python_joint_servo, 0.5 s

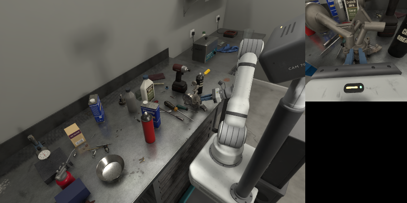R joints 73 38 125 72 72 21, 366 -304 63, 81 44 -38, 46 -89 -5, 15. Torso joints 526. Base. Camera -51 585 853, 56 -53 -64, -74 -66 -10
arm.servo_j([1.271, 0.658, 2.180, 1.264, 1.262, 0.366])
arm.gripper.move(0.015)
torso.move(0.526)
base.move(0.000, 0.000, 0.000)

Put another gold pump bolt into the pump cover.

arm.servo_j([1.323, 0.575, 2.177, 1.193, 1.307, 0.444])
